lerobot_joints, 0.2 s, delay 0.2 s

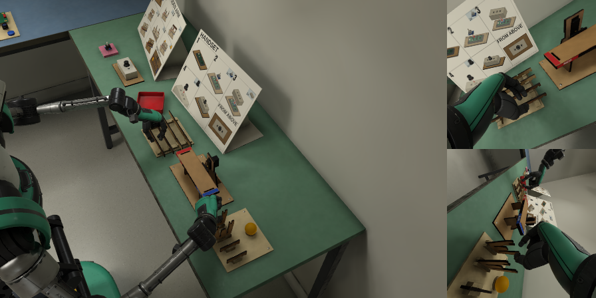R joints 23 33 -10 94 75 -62 -91, 571 -207 100, 64 9 -76, 4 99 15, 8, tips 15 31 124, 15 63 125, 6 44 74, -10 41 66, -22 39 59. L joints 30 42 -30 103 39 -67 35, 540 206 69, -1 -18 -98, -100 1 1, 14, tips 15 -32 125, 23 -61 125, 6 -61 125, -10 -40 66, -22 -39 60. Torso joints 325. Base. Camera 183 -857 1266, 35 56 -75, 87 -49 4
{"right_j1.pos": 22.8, "right_j2.pos": 33.1, "right_j3.pos": -10.3, "right_j4.pos": 94.3, "right_j5.pos": 74.8, "right_j6.pos": -61.9, "right_j7.pos": -91.1, "right_grip.pos": 8, "right_thumb_x.pos": 14.7, "right_thumb_y.pos": 30.8, "right_thumb_z.pos": 124.4, "right_index_x.pos": 15.2, "right_index_y.pos": 63.0, "right_index_z.pos": 125.3, "right_middle_x.pos": 6.3, "right_middle_y.pos": 43.8, "right_middle_z.pos": 74.3, "right_ring_x.pos": -9.8, "right_ring_y.pos": 40.5, "right_ring_z.pos": 66.5, "right_little_x.pos": -21.6, "right_little_y.pos": 39.2, "right_little_z.pos": 59.5, "left_j1.pos": 29.8, "left_j2.pos": 42.4, "left_j3.pos": -29.8, "left_j4.pos": 102.8, "left_j5.pos": 39.1, "left_j6.pos": -67.4, "left_j7.pos": 35.2, "left_grip.pos": 15, "left_thumb_x.pos": 15.3, "left_thumb_y.pos": -32.1, "left_thumb_z.pos": 124.5, "left_index_x.pos": 23.4, "left_index_y.pos": -61.2, "left_index_z.pos": 125.0, "left_middle_x.pos": 6.0, "left_middle_y.pos": -61.3, "left_middle_z.pos": 125.5, "left_ring_x.pos": -9.8, "left_ring_y.pos": -40.0, "left_ring_z.pos": 66.1, "left_little_x.pos": -21.7, "left_little_y.pos": -38.7, "left_little_z.pos": 60.0, "t1.pos": 325.5, "forward.pos": 0.0, "left.pos": 0.0, "turn_left.pos": 0.0}

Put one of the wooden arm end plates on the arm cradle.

{"right_j1.pos": 26.2, "right_j2.pos": 30.2, "right_j3.pos": -12.4, "right_j4.pos": 86.2, "right_j5.pos": 74.9, "right_j6.pos": -60.2, "right_j7.pos": -96.2, "right_grip.pos": 8, "right_thumb_x.pos": 14.5, "right_thumb_y.pos": 30.3, "right_thumb_z.pos": 124.4, "right_index_x.pos": 15.0, "right_index_y.pos": 63.4, "right_index_z.pos": 125.1, "right_middle_x.pos": 6.2, "right_middle_y.pos": 43.6, "right_middle_z.pos": 74.7, "right_ring_x.pos": -9.8, "right_ring_y.pos": 40.6, "right_ring_z.pos": 66.5, "right_little_x.pos": -21.2, "right_little_y.pos": 38.6, "right_little_z.pos": 59.6, "left_j1.pos": 29.8, "left_j2.pos": 42.4, "left_j3.pos": -29.8, "left_j4.pos": 102.9, "left_j5.pos": 39.1, "left_j6.pos": -67.4, "left_j7.pos": 35.2, "left_grip.pos": 15, "left_thumb_x.pos": 15.2, "left_thumb_y.pos": -32.3, "left_thumb_z.pos": 124.5, "left_index_x.pos": 23.9, "left_index_y.pos": -61.7, "left_index_z.pos": 124.8, "left_middle_x.pos": 6.0, "left_middle_y.pos": -61.5, "left_middle_z.pos": 125.6, "left_ring_x.pos": -9.6, "left_ring_y.pos": -40.4, "left_ring_z.pos": 66.1, "left_little_x.pos": -21.5, "left_little_y.pos": -38.7, "left_little_z.pos": 60.1, "t1.pos": 325.5, "forward.pos": 0.0, "left.pos": -0.1, "turn_left.pos": 0.0}
